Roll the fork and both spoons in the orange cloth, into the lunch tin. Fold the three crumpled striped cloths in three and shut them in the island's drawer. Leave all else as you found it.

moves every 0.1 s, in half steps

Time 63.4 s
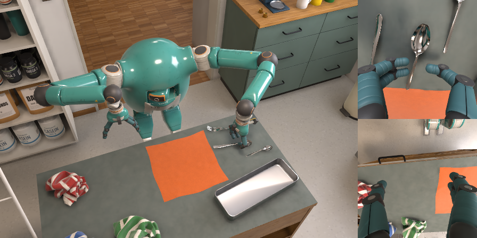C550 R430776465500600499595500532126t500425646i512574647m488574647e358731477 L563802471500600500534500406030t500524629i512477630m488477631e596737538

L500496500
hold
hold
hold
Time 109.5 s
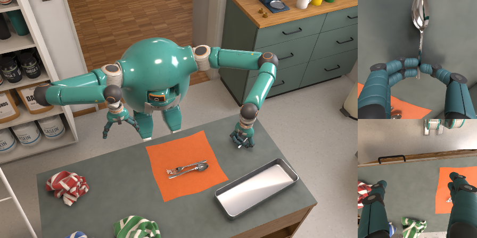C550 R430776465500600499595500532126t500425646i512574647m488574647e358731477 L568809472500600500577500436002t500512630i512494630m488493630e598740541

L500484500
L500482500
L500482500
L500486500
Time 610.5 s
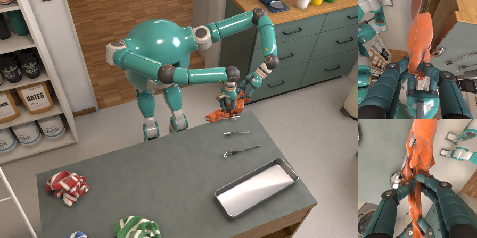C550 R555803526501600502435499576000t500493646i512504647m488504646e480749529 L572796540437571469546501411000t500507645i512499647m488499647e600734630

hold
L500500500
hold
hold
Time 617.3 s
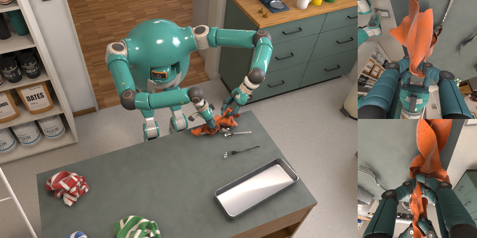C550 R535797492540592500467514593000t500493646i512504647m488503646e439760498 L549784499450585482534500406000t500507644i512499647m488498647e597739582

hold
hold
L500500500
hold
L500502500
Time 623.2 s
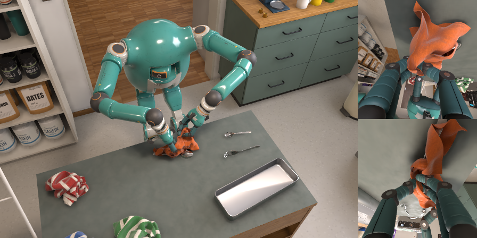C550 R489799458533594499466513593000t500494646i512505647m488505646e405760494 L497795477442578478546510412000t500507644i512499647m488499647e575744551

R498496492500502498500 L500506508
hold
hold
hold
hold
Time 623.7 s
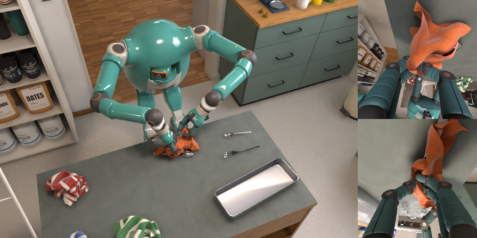C550 R489799458534594499466514593000t500494646i512505647m488505646e405761494 L497795477442578478546510412000t500507644i512499647m488499647e575744551

L500500500500500500500
hold
hold
hold
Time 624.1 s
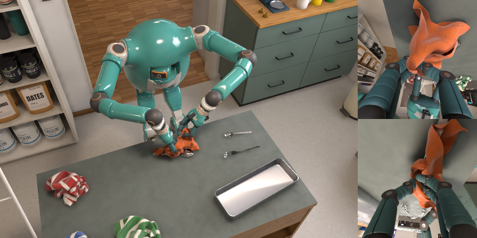C550 R489799458534594499466514593000t500494646i512505647m488505646e405761494 L497794476441578476547509412000t500507644i512499647m488499647e575744551

hold
Lt500478486i500517489m500518488
Lt500502497i500493497m500494497
Lt500523501i500478500m500475500
Lt500528502i500471500m500469500
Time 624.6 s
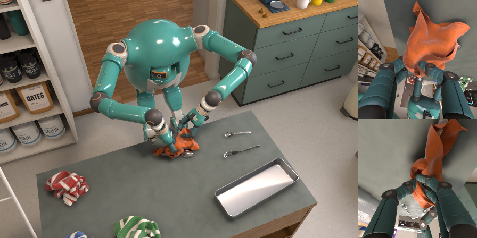C550 R489799458534594498467514593000t500494646i512505647m488504646e405760494 L497795477442578477547509412013t500517644i512487646m488487646e575744551

Lt500528502i500472501m500471501
R500498502 Lt500512501i500484500m500485500
Lt500503500i500494500m500495500
hold
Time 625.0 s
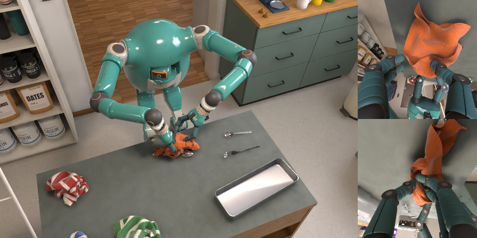C550 R489798458534594498467514593000t500494646i512505647m488503646e405760494 L497795477442578478547510412052t500535646i512467647m488466647e575745551

Lm500501500
Lt500499500
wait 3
L515478515503504495500
L532458528504508491500
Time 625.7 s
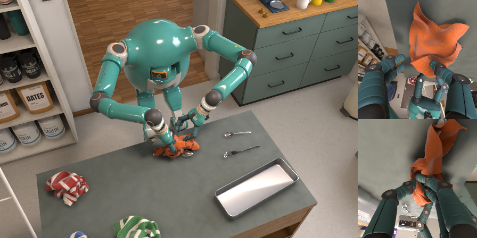C550 R489798458534594499467513593000t500494646i512505647m488503646e405760494 L498793478442579479546510412050t500534645i512467647m488467647e576743551

L538456525500510490500
L536472509496514491500
L538480487492520489500
L543486467488524488500
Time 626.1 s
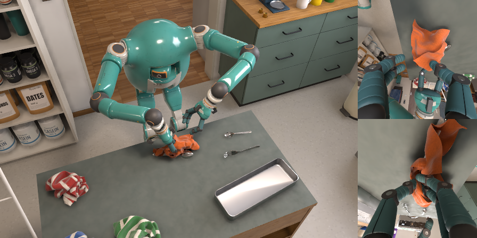C550 R489798458534594498467514593000t500494646i512505647m488503646e405760494 L507786480447583483536504407050t500534645i512467647m488467647e578739554

L536492456487528486500
R500500500 L529498450487528486500
L520508445487526486500
L512520445487526486500
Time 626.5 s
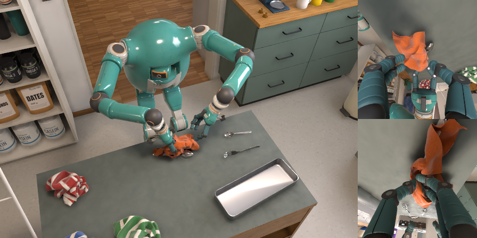C550 R489798458534594498467514593000t500494646i512505647m488503646e405760494 L514785470452586485516492402050t500534645i512467647m488467647e570741548

L503532442488526488500
L497538444489524488500
L495528464492514491500
hold
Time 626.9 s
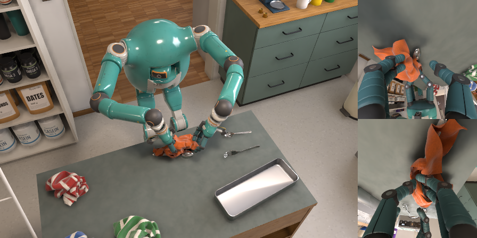C550 R489799458534594498467513593000t500494646i512505647m488503646e405760494 L514792459456589487499485401050t500534645i512467647m488467647e558745540

hold
hold
hold
L500500498t500496500i500504500m500505500
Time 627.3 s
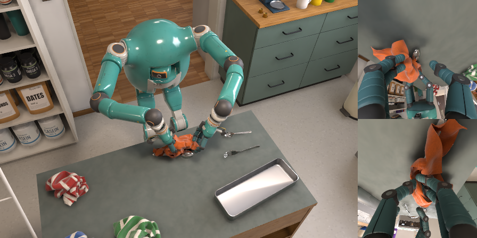C550 R489798458534594498467514593000t500494646i512505647m488503646e405760494 L514792459456589486499484401050t500534645i512467647m488467647e558745540

L498504498502500500500t500488500i500512500m500512500
L495508497504500497500t500488500i500512500m500512500
L495510497506500497500t500496499i500503499m500504499
L493508497506502497500t500485495i500512496m500512496
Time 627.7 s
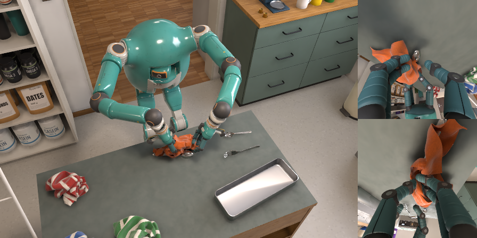C550 R489798458534594498467513593000t500494646i512505647m488503646e405760494 L513794459458590489498487401027t500522644i512478646m488479646e554746538

L493508497504502497500t500496499i500503499m500503499
L493510497503500495500t500485495i500512497m500512497
L495510497505500495500t500505503i500498502m500497502
L495510497506500497500t500496500i500503500m500503500
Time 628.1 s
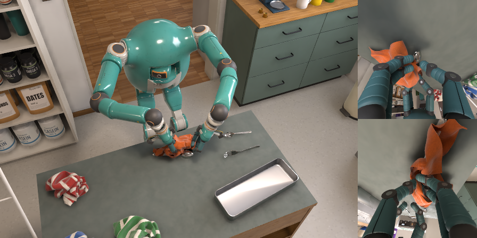C550 R489798458534594498467514593000t500494646i512505647m488503646e405760494 L512796458460591492497491400014t500515643i512484645m488484645e550747536

L495510497506500497500t500508503i500495502m500495502
L495510495505500495500
L493508495505502495500m500496501
L493508495505502495500
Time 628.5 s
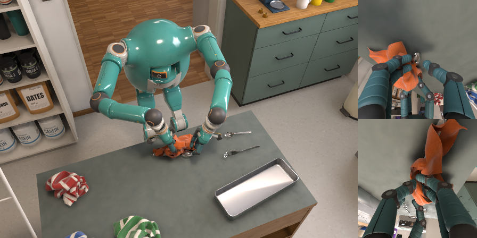C550 R489798458534594498467513593000t500494646i512505647m488503646e405760494 L511799457463593497496495400023t500521645i512480646m488481646e539748533

L495508495505500495500
L496510499506500497500
L494510501504500497500
L496508501502500498500
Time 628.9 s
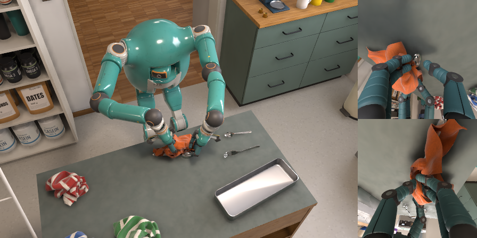C550 R489798458534594498467513593000t500494646i512505647m488503646e405760494 L510800457465594500496498400024t500521645i512480646m488480646e532749532

hold
hold
hold
Lt500496500i500504500m500504500
hold
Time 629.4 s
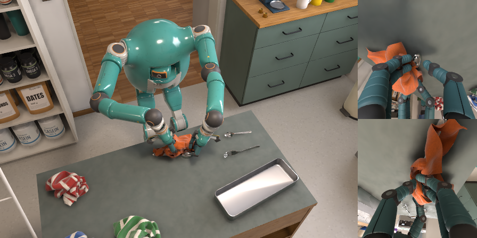C550 R489798458534594498467514593000t500494646i512505647m488503646e405760494 L510801457465594500496498400021t500519645i512482646m488482646e531750532

Lt500496500m500504500
Lt500496500i500504500m500505500
Lt500496500i500504500
Lt500496500i500504500m500505500
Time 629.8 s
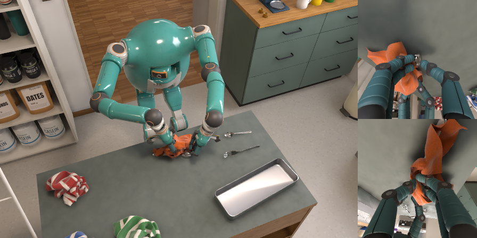C550 R489798458534594498467513593000t500494646i512505647m488503646e405760494 L510801457465594500496498400011t500514645i512486646m488487646e531750532

Lt500496500i500504500m500505500
Lt500496500i500504500m500505500
Lt500496500i500504500m500505500
Lt500496500i500504500m500505500
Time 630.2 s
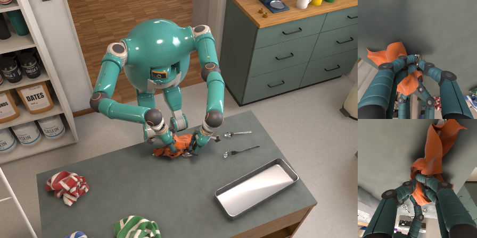C550 R489798458534594498467514593000t500494646i512505647m488503646e405760494 L510801457465594500496498400001t500510645i512491646m488492647e531750532

Lt500496500i500504500m500505500
Lt500496500i500504500m500505500
Lt500496500i500504500m500505500
Lt500496500i500504500m500505500
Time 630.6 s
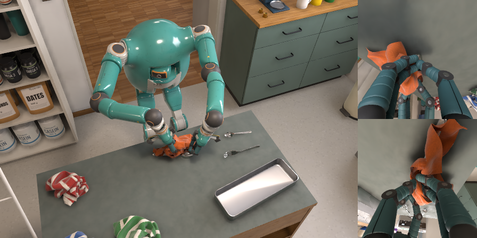C550 R489798458534594498467514593000t500494646i512505647m488503646e405760494 L510801457465594500496498400000t500506646i512495647m488497648e531750532

Lt500495500i500505500
Lt500499500i500501500m500500499
Lm500499499
hold
hold
Lt500499499m500501499
hold
Li500501499
Lt500498499i500502499m500502499
hold
hold
hold
Lt500498499
hold
Li500502499
Lt500498499
hold
Lm500502499
hold
Lt500497499
hold
hold
Lt500498499
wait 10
